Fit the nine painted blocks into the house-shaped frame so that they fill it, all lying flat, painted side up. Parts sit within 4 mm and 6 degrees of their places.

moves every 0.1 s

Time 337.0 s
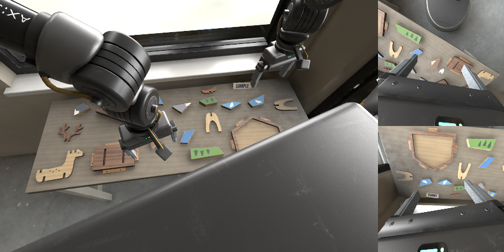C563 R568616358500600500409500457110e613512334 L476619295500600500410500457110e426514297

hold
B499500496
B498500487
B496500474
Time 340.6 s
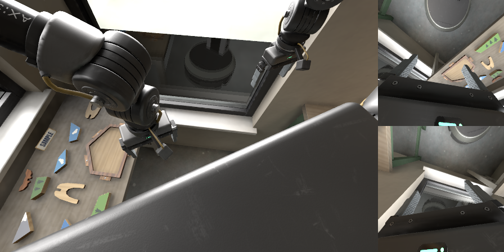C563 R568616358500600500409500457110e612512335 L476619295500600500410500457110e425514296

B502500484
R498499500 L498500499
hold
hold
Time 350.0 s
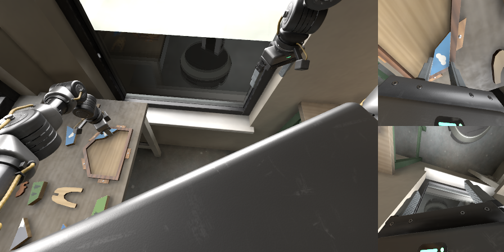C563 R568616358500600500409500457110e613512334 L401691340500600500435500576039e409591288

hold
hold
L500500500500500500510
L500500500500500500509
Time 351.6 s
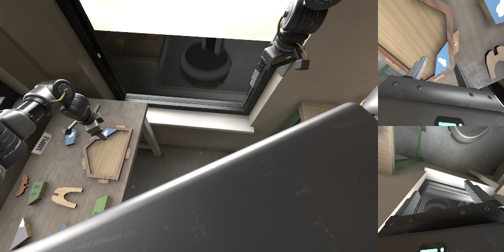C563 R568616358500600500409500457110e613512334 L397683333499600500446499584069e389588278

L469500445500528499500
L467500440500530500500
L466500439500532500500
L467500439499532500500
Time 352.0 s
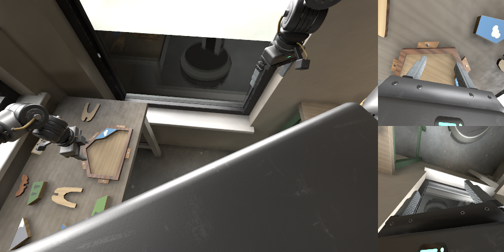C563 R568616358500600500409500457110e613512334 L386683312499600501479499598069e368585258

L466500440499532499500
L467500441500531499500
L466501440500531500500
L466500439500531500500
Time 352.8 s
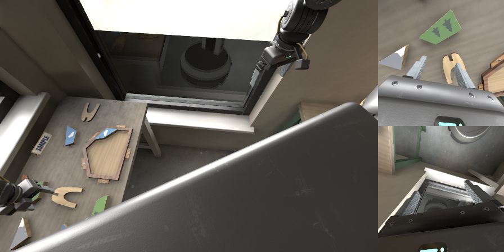C563 R568616358500600500409500457110e613512334 L358683258500600500568500573069e350572213

L467500440500531500500
L466500440500531500500
L465500439500532500500
L466500440500532500500
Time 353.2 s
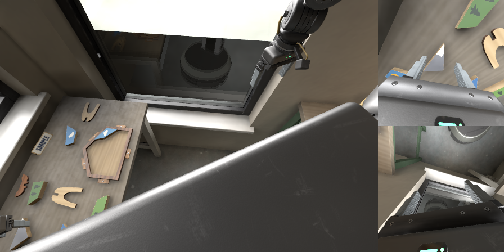C563 R568616358500600500409500457110e613512334 L344683233500600500593500537069e350566195

L466499440500532500500
L466500441500531500500
L470501448500528501500
L476503456500523501500
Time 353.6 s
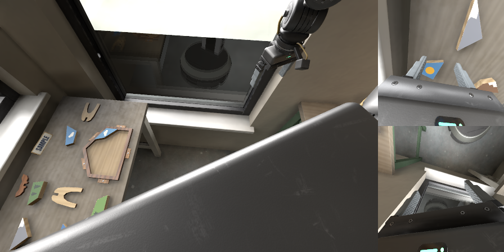C563 R568616358500600500409500457110e613512334 L331684209500600500600500494069e352561183

L483503470500517500500
L488504480500511500500
L494505491
L499505497
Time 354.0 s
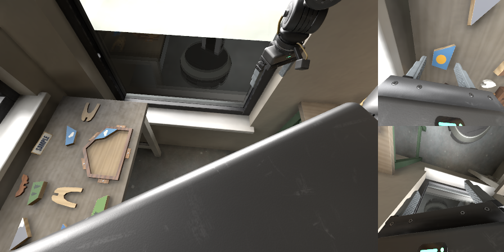C563 R568616358500600500409500457110e613512334 L326685200500600500597500477069e352561181

L500504500
L500502500
hold
hold
hold
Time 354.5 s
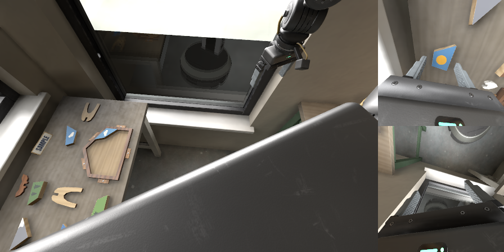C563 R568616358500600500409500457110e613512334 L326686200500600500597500477069e352562182

L501506500
L501511499500501500500
L501514498
L500512499
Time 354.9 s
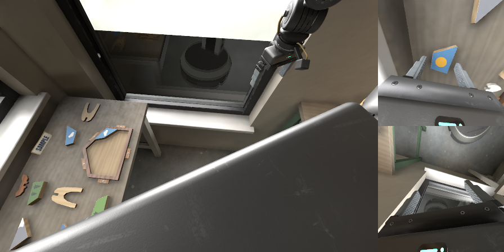C563 R568616358500600500409500457110e613512334 L327691199500600500597500476069e352565184

L501508500
L500504500
hold
hold
hold
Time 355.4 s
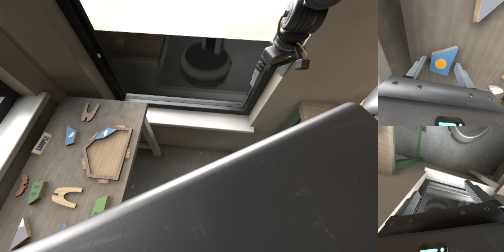C563 R568616358500600500409500457110e613512334 L327692199500600500597500476069e352566185

L500500500500500500469
hold
hold
hold
hold
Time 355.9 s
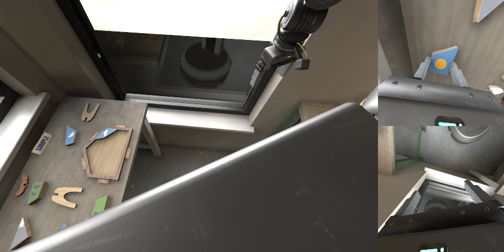C563 R568616358500600500409500457110e613512334 L327692199500600500597500476048e352566185

hold
hold
hold
L500487500
L501475502500498500500
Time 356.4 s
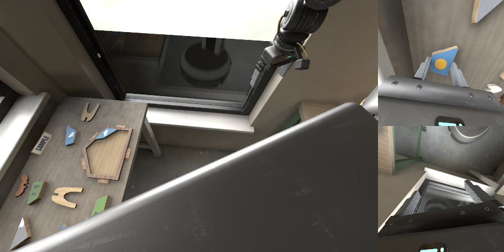C563 R568616358500600500409500457110e613512334 L327689199500600500597500477047e352565184

L505471509500491500500
L512475519500483500500
L520485533500471500500
L526495545500461499500
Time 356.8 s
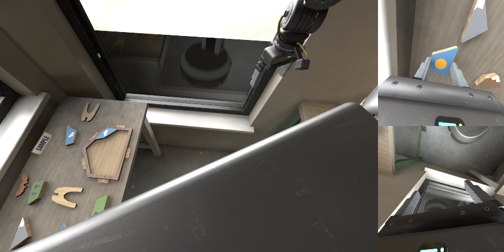C563 R568616358500600500409500457110e613512335 L332681209500600500600500507047e352559180

L531500554500454499500e494508525
L534500557500451500500
L535500559500449500500
L536500558500448499500
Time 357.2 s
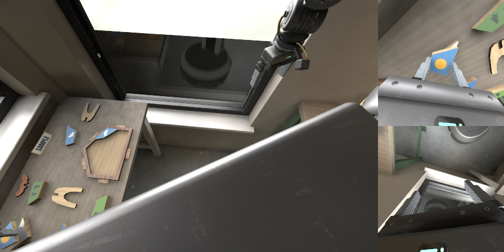C563 R568616358500600500409500457110e613512334 L346681233500600500572500570047e350563191

L535500558500448499500
L535500558499448500500
L535500558499448500500
L534500558500449500500e505516550
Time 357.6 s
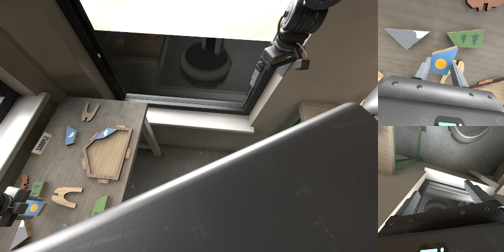C563 R568616358500600500409500457110e613512334 L359681257500600500507500600047e350571208

L534500558500448500500
L535500558500448500500
L535500557500448500500
L535500558500447500500
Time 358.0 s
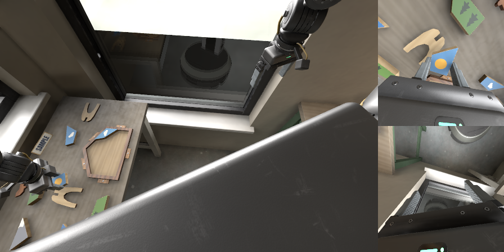C563 R568616358500600500409500457110e613512334 L373681281500600500438500579047e354579230

L535500558500448500500
L535500559500448500500
L535500558500448500500
L534500557500448500500e537512551
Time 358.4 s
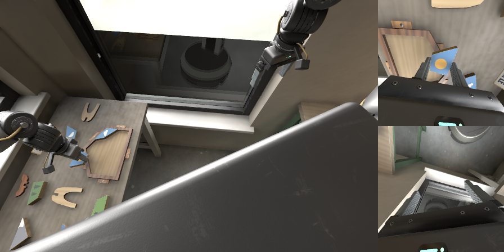C563 R568616358500600500409500457110e613512334 L385681303500600500403500525047e365587252

L530502550500455500500e536509545
L525505542501463500500
L518508530501473500500
L511509518500483501500
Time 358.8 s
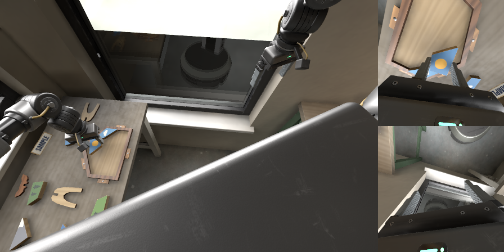C563 R568616358500600500409500457110e613512334 L395683322500600500405500469047e379590267

L505508508500491500500
L502506503
L499503501
L500502500
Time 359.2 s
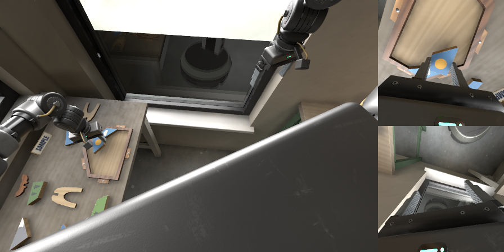C563 R568616358500600500409500457110e613512334 L396686323500600500407500464047e382592270

hold
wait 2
L500500500
L501501500500499500500
L501503500
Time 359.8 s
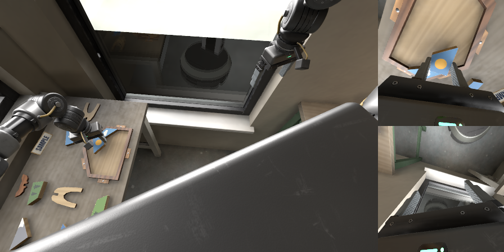C563 R568616358500600500409500457110e613512334 L396686323500600500407500463047e382592270

L501504499
L500506499
L500508500
L500508501
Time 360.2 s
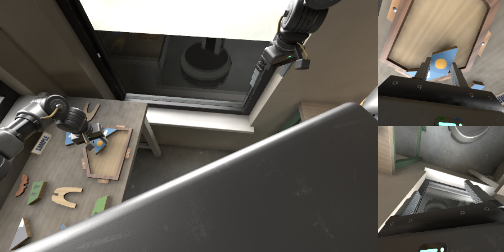C563 R568616358500600500409500457110e613512334 L397689323500600500407500463047e383594270

L500506501
L499504501
L499503501
hold
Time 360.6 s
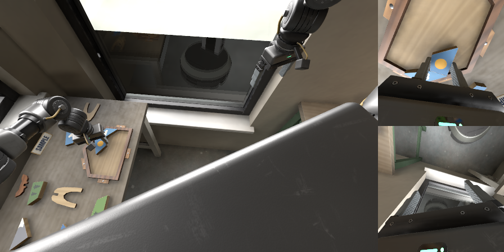C563 R568616358500600500409500457110e613512334 L396691324500600500407500463047e385594271

hold
hold
L500500500500500500510
L500500500500500500509
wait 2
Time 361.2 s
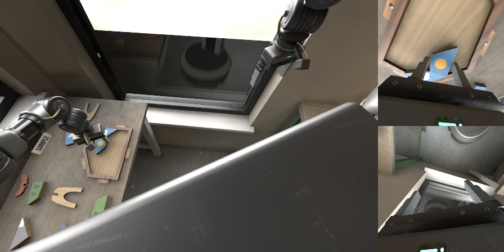C563 R568616358500600500409500457110e613512334 L396691324500600500407500463056e385595271

hold
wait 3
L500487499
L500476498500500500526
L499478490500502500500
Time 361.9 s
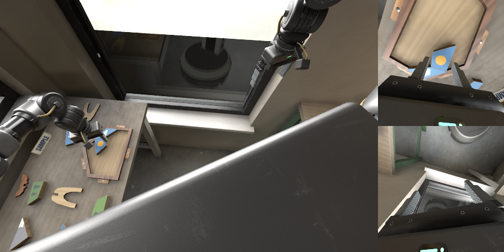C563 R568616358500600500409500457110e613512334 L396685323500600500407500463056e382592270

L498490477500504500500
L495497462500506500500
L494499450500508500500e469500461
L493500442500509500500
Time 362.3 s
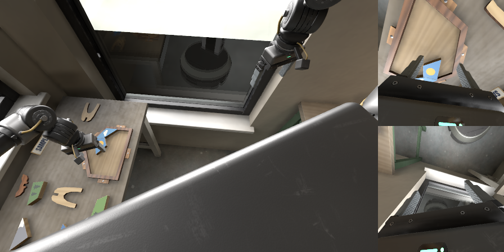C563 R568616358500600500409500457110e613512334 L395683307500600501404500472082e373593258

L493500437500510500500
L493501435499510500500
L493500435499510500500
L493500435499510499500
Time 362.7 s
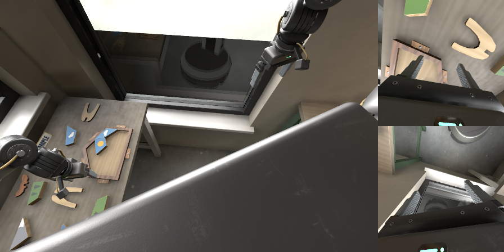C563 R568616358500600500409500457110e613512334 L393683283499600500401499484082e362592237

L493500436500510499500
L492501435500511500500e482486446
L493500435500511500500
L493500435500510500500
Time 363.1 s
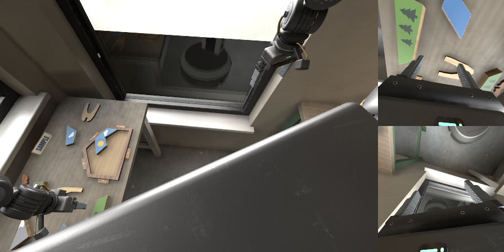C563 R568616358500600500409500457110e613512334 L390683253500600500400500501082e355587215

L493500437500510500500
L493501444500509500500
L495503454500507499500
L496504467499505499500
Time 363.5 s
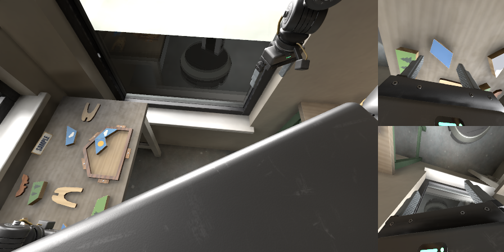C563 R568616358500600500409500457110e613512335 L389684232500600500401500513082e353580195

L497504479500504500500
L499505490
L500506496500500500500
hold
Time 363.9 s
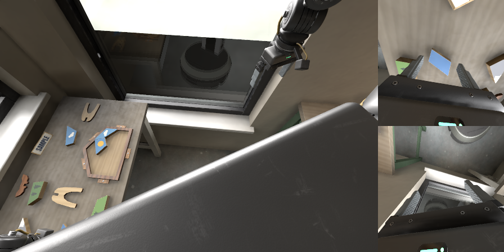C563 R568616358500600500409500457110e613512334 L388686228500600500401500515082e354578190

hold
hold
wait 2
L501507500
L501512499
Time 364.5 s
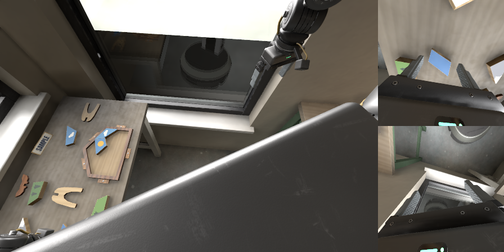C563 R568616358500600500409500457110e613512335 L388687228500600500401500515082e354579190

L501514498
L500512499
L500508500
L500505500
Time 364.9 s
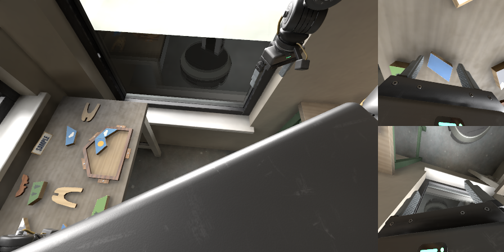C563 R568616358500600500409500457110e613512334 L388692227500600500401500515082e355582191

hold
hold
hold
L500500500500500500469
hold
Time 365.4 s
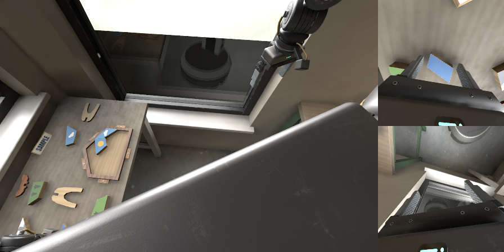C563 R568616358500600500409500457110e613512334 L388693227500600500401500515082e355582191

hold
hold
hold
hold
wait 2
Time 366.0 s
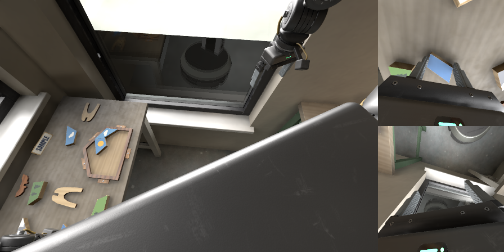C563 R568616358500600500409500457110e613512335 L388693227500600500401500515061e355582191

L500487500
L500475501
L500471510500502500500
L500476522500504500500
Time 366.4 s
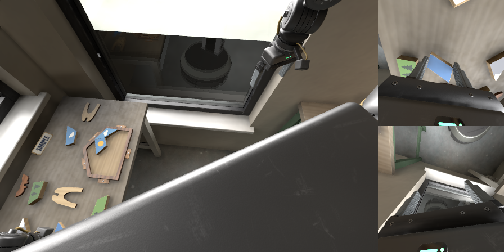C563 R568616358500600500409500457110e613512335 L388685229500600500401500516061e354578191

L500485538499507500500e497506531
L500494551499510500500e500515544
L499500561500512500500e504518552
L499501564500512500500e506516554
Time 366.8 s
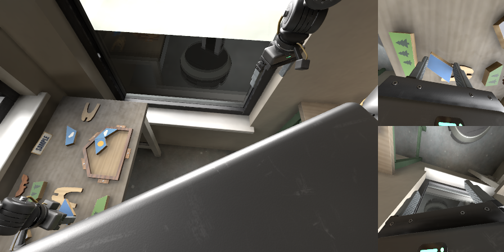C563 R568616358500600500409500457110e613512334 L388681251500600500405500531061e353582206

L500500566500512500500
L500499567500513501500
L500499567500513501500
L500500566500513500500
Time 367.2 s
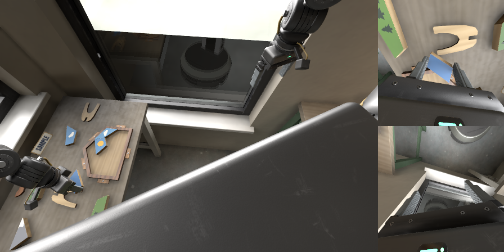C563 R568616358500600500409500457110e613512334 L387681279500600499412500548061e357587229

L500500567501513500500
L500500565501512500500
L500503558501511501500e523498549
L500506548500509501500
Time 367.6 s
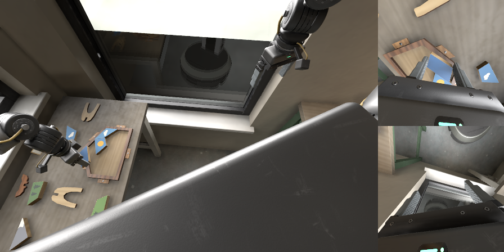C563 R568616358500600500409500457110e613512334 L386682304500600500421500562061e365588251

L500508534500507501500
L500508521501504500500
L499508510501502500500
L499507502
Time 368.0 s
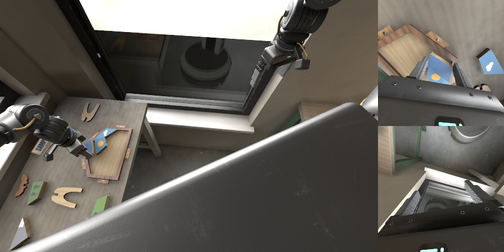C563 R568616358500600500409500457110e613512334 L386685312500600500425500566061e371588260

hold
hold
L500500500
hold
hold
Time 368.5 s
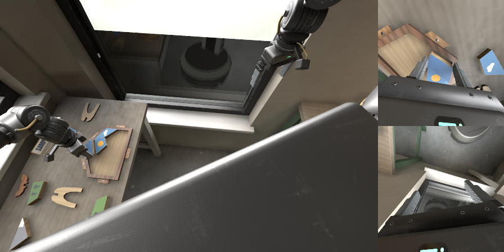C563 R568616358500600500409500457110e613512334 L386686312500600500425500566061e372589260

hold
L500502500
L500505500
L500508500
L499508500
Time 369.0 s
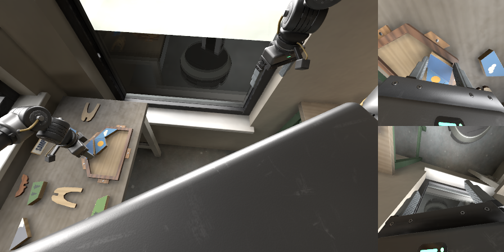C563 R568616358500600500409500457110e613512334 L386688312500600500425500566061e373590260

L498507501
L498506501
L499505501
hold
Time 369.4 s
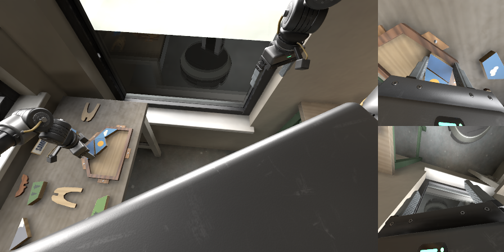C563 R568616358500600500409500457110e613512334 L385691312500600500425500566061e374591261

L500501500
hold
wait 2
L500500500500500500510
L500500500500500500509
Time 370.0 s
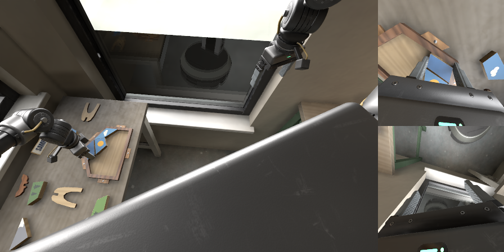C563 R568616358500600500409500457110e613512334 L385691313500600500425500566063e374592261

hold
hold
hold
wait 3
L500487500
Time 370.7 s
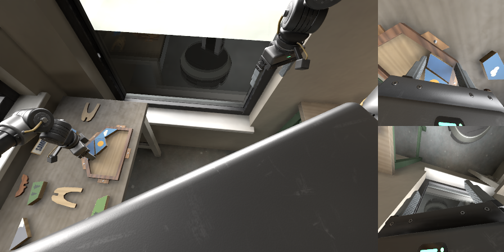C563 R568616358500600500409500457110e613512334 L385691312500600500425500566070e374592261

L500476498500500500507
L499478489500502500500
L499489476500504500500
L498497459500507500500
